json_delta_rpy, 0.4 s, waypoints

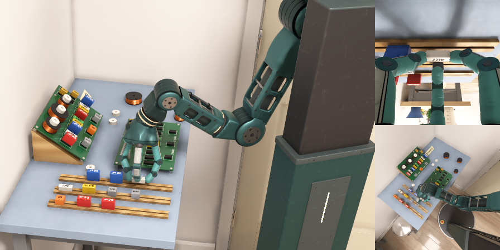R 69 434 38, -38 18 -91, -78 -60 21, 26, tips 0 -26 152, 24 14 152, -8 5 146. Base. Camera -1089 795 949, 79 -33 -52, -35 -93 7

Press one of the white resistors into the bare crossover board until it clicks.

{"arm": {"position": {"x": 0.0, "y": -0.2, "z": 2.3}, "rotation": {"roll": -0.1, "pitch": 0.0, "yaw": 0.0}, "grip": 0.07, "thumb": {"thumb_x": 0.0, "thumb_y": 14.1, "thumb_z": -6.2}, "index": {"index_x": -18.7, "index_y": -10.9, "index_z": -8.7}, "middle": {"middle_x": 1.7, "middle_y": -1.2, "middle_z": -1.3}}}
